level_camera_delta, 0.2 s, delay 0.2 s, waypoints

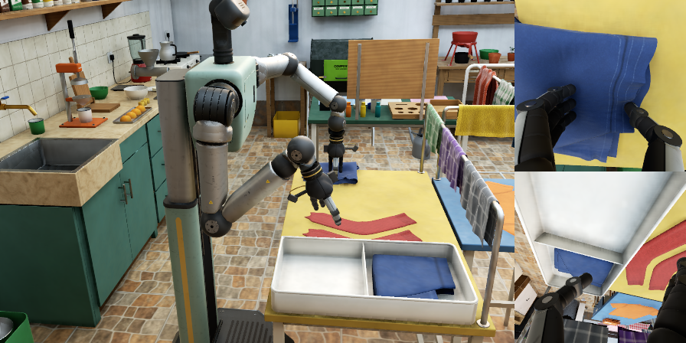R 202 675 1287, 42 91 -5, -18 13 97, 106, tips 0 -21 144, 23 103 128, 0 103 129, -23 104 128. L 318 843 2036, 0 100 0, -15 0 -99, 72, tips 0 46 145, 23 -44 147, 0 -44 147, -23 -44 147. Base. Camera 869, -1 37 93, 100 4 0

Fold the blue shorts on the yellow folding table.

R500500500500500500499t500499501i500499501m500503497r500500501 L503502522500499501502t500500500i500499500m500498501r500499499 B500500500
